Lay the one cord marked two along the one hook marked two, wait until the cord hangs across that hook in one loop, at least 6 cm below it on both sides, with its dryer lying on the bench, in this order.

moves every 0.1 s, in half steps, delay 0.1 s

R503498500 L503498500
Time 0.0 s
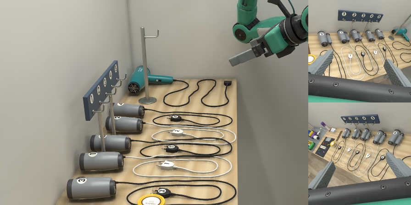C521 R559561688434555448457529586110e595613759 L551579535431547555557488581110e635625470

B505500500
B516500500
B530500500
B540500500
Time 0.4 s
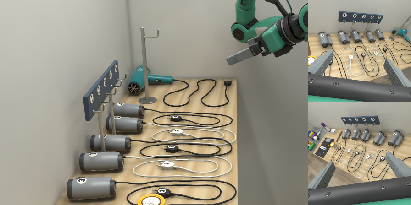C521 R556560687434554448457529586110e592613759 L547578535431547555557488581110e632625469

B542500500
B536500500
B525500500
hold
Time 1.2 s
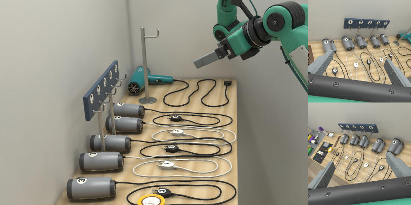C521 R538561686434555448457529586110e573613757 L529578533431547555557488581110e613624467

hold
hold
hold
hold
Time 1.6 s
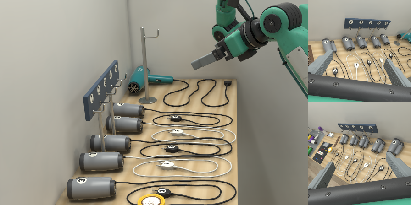C521 R537561686434555448457530586110e573613757 L528578533431547555557488581110e613625468

hold
L496510514499502498460
L492522531497504500460
L483536548494508500460
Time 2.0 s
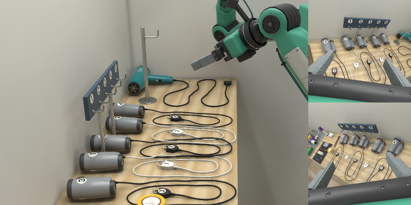C521 R537561686434555448458530586110e573613757 L527581536432548556558488581085e611626469

L478548561494510500460
L476556570493510498463
L474560574493510498500
L472562579493512498500
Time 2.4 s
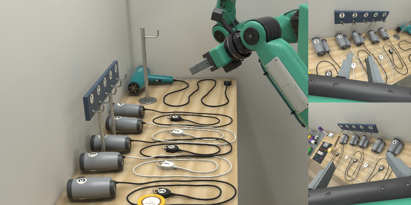C521 R537561686434555448458530586110e573613757 L522592548437552558563491577030e605629473

L472564579493512498500
L472562579493512498500
L474562577492512496500
L472560576490512498500
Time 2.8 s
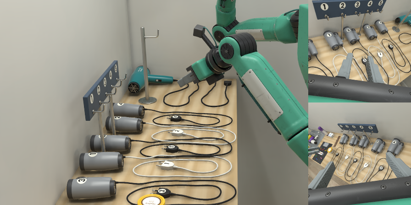C521 R537561686434555448458530586110e573613757 L515606566444556560570494571030e596636481

L471560574493512498500
L472562576493512498500
L472564576493510498500
L472562576493510498500
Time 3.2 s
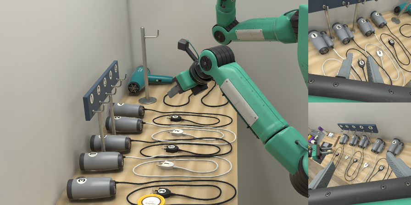C521 R537561686434555448458530586110e573613757 L507620583451561562576496565030e586641492

L474562574493512498500
L473564573493512498500
L473564570493510498500e471524561
L472564569494508500500
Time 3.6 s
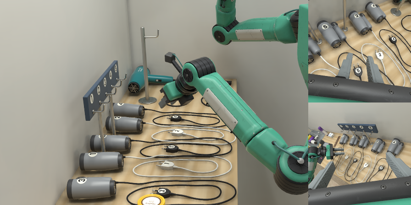C521 R537561686434555448458530586110e573613757 L500635599457566562581498558030e579645504

L473568567494508500500
L473570564494508500500
L474570562494506500500
L475568558496506498500
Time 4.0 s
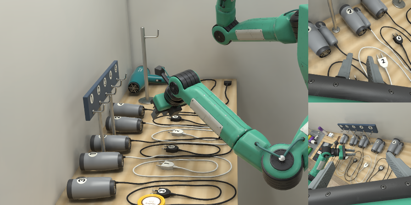C521 R537561686434555448458530586110e573613757 L494651615462569562585499553030e573650517

L477564551497504500500
L483550538498504501500
L489534527
L495516512500500500500
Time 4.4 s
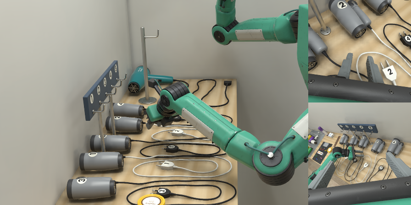C521 R537561686434555448458530586110e573613757 L489664625465571562587500549030e571652528

hold
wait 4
L503496497
hold
L503496497
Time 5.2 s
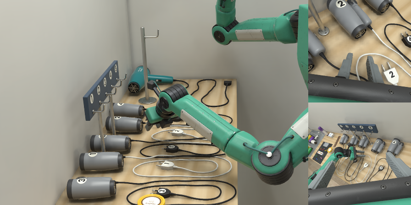C521 R537561686434555448457530586110e573613757 L488665626465571561587500550030e570653529

hold
hold
L498518504
L493538511
L495542512
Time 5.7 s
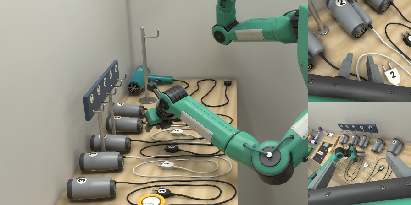C521 R537561686434555448457530586110e573613757 L487669627465571561587500550030e571654531

L498536507
L501528502
L502518499
L502510499
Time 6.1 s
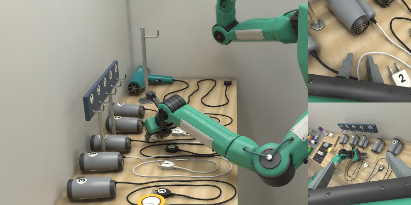C521 R537561686434555448457530586110e573613757 L487675629465570562587500549030e572656532

hold
hold
L502510499497500500470
hold
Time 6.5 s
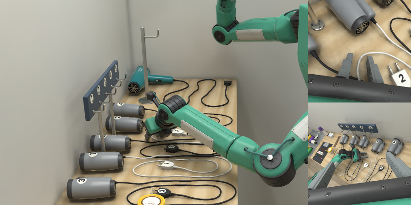C521 R537561686434555448457530586110e573613757 L487675629465570562587500549019e572656532

hold
hold
L494498492
L492476488
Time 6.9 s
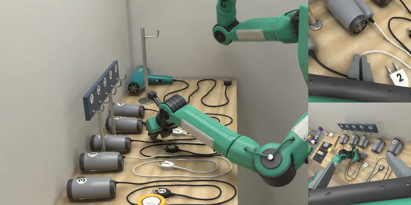C521 R537561686434555448457530586110e573613757 L488675629466570562587499549004e572656532

L494446487498496501500
L500422484500496500500e485476494
L500414482500496500500
L498412479500496500500
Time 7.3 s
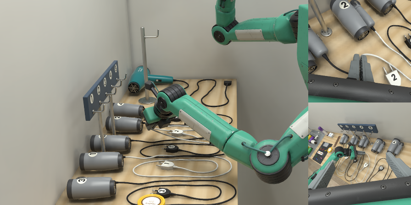C521 R537561686434555448457530586110e573613757 L486661625464571560586500552004e569651530

L494414474500494500500
L491416468
L489416462500496500500
L487416456500494500500
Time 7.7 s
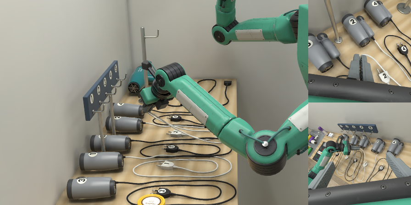C521 R537561686434555448457530586110e573613757 L484642619461571559584500555004e565642526

L481418450500494500500
L479418444500494500500
L478420440500492500500
L478420437500492500500e490458485
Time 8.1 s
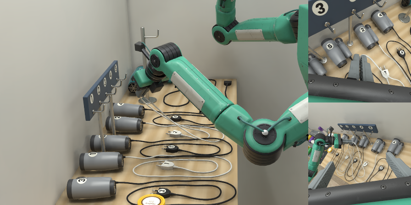C521 R537561686434555448457530586110e573613757 L480626609459571557581500558004e562634523

L477422436500494500500
L476422434501494502500
L476424434501492502500
L473430434500492500500
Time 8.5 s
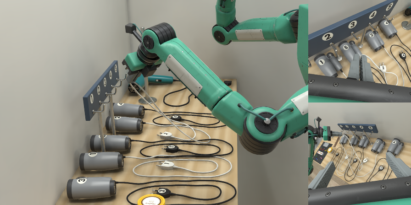C521 R537561686434555448457530586110e573613757 L475609595456571555578500562004e560624519

L468460446498494501500
L463510466498496501500
L466544484
L473548496
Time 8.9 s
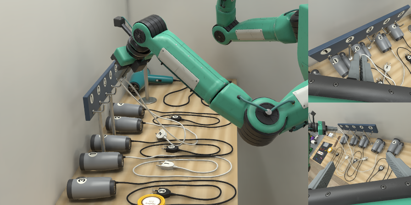C521 R537561686434555448458530586110e573613757 L467606585454571553576500565004e559617517

L487532500
L498514501
hold
L503498497
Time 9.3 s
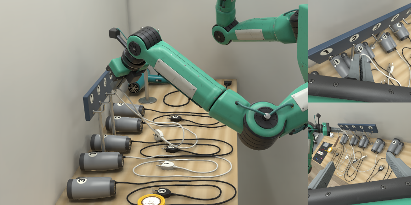C521 R537561686434555448457530586110e573613757 L464612585454571553576500565004e560620518

hold
hold
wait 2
L487502506
L469508513
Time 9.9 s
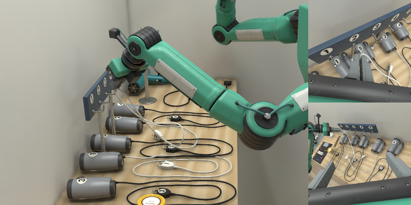C521 R537561686434555448457530586110e573613757 L464612585454571553576500565004e560620518

L463514515
L466518513
L477524504
L489528496
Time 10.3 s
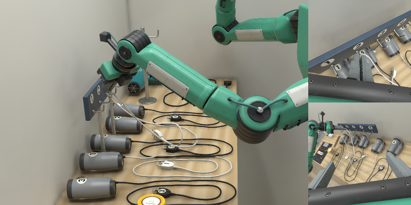C521 R537561686434555448458530586110e573613757 L456615588454571553576500565004e557618524

L498532491e504524507
L502532490
L504532492
L504526492
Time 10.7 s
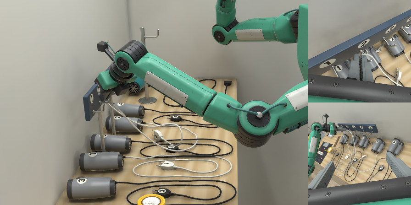C521 R537561686434555448457530586110e573613757 L454623587454571553576500565004e558624524

L503514495
hold
L503498497
hold
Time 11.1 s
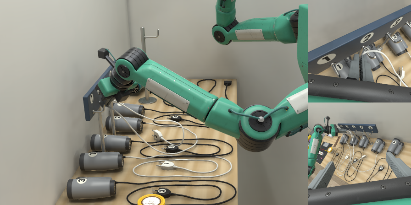C521 R537561686434555448457530586110e573613757 L454626587454571553576500565004e558625524

hold
hold
hold
L502498499500500500514
L502498499500500500512
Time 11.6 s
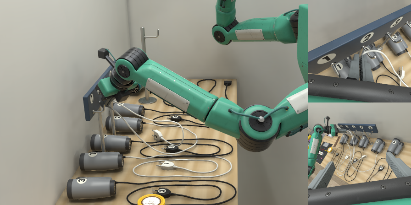C521 R537561686434555448457530586110e573613757 L455626587454571553576500565006e558625524

hold
hold
L508490494
L516470484
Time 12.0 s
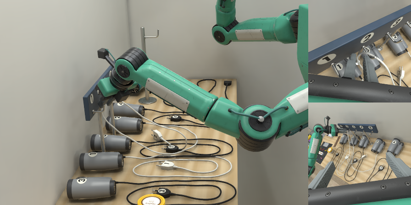C521 R537561686434555448457530586110e573613757 L455626587454571553576500565016e558625524

L523450475
L534438469
L547432463
L557428462
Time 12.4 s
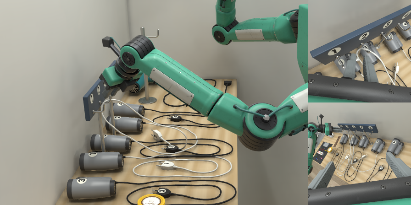C521 R537561686434555448457530586110e573613757 L460615581454571553576501565016e560622519

L564426461
L566428463502500499500
L560436465
L549448472
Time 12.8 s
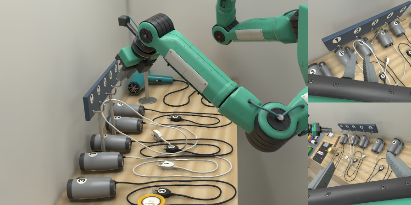C521 R537561686434555448457530586110e573613757 L475598572453571553575500566016e564617507

L536464480
L519482492
hold
L502498499
